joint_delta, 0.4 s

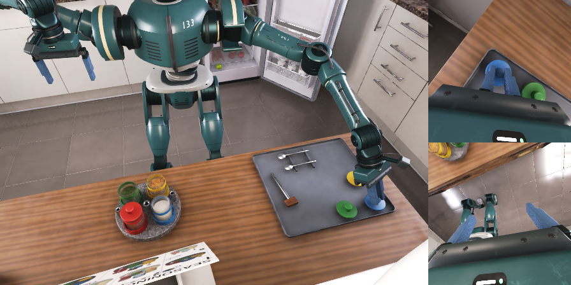R joints -4 120 34 123 -49 95 -135, 298 -292 329, 0 0 -100, 0 -100 0, 110. L joints 80 54 -102 45 83 -41 29, 625 590 34, 48 27 -83, 49 -87 0, 20. Torso joints 361. Base. Camera 1024 58 785, -68 6 -73, 10 99 -2

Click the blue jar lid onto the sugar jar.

L544532500577463458530480 B500500500
